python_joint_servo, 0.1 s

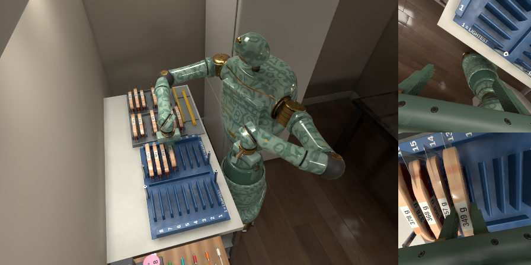R joints 91 23 -91 89 -127 106 -37, 495 -86 120, -1 0 -100, -94 35 1, 22. L joints 112 68 -90 131 145 -120 105, 343 276 245, 0 0 -100, 0 -100 0, 110. Torso joints 370. Base. Camera 863 689 1131, -40 -56 -72, -82 58 0
right.servo_j([1.591, 0.398, -1.596, 1.547, -2.216, 1.843, -0.642])
right.gripper.move(0.022)
left.servo_j([1.955, 1.184, -1.579, 2.288, 2.538, -2.091, 1.832])
left.gripper.move(0.110)
torso.move(0.370)
base.move(0.000, 0.000, 0.000)

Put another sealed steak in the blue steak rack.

right.servo_j([1.539, 0.392, -1.610, 1.530, -2.239, 1.793, -0.625])
right.gripper.move(0.017)
left.servo_j([1.956, 1.185, -1.579, 2.289, 2.538, -2.092, 1.832])
